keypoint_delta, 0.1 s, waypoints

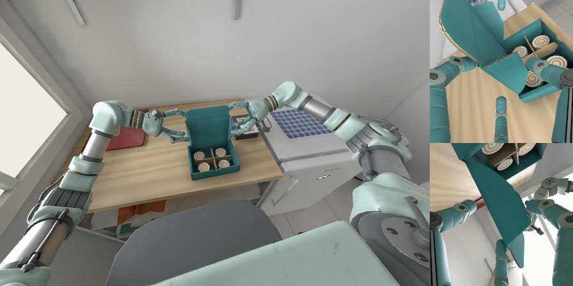R 67 383 446, -88 45 -17, -29 -78 -56, 76, tips 0 -46 147, 40 23 147, -40 23 146. L -116 384 409, 87 46 17, 20 0 -98, 76, tips 0 46 147, 40 -23 147, -40 -23 146. Base. Head -15 48. Camera 1398, 0 75 67, 100 0 0

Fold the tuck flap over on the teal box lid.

R506500498500497498502504503t500499499i500500500m501500500 L495500496501500495500500504t500501500i500500500m500500500 B500500500 E501500
